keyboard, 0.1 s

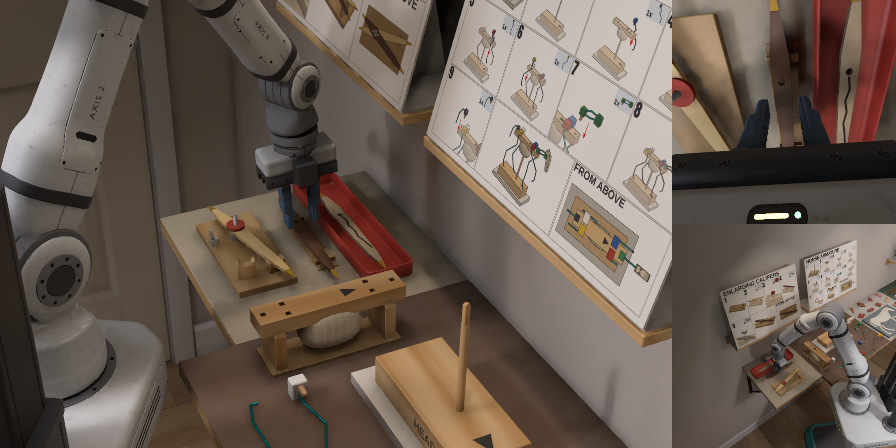R -60 902 1431, 5 100 1, 92 -5 40, 30. Base. Camera 1802, 0 54 84, 100 1 0

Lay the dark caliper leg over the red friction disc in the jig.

> f3 j1
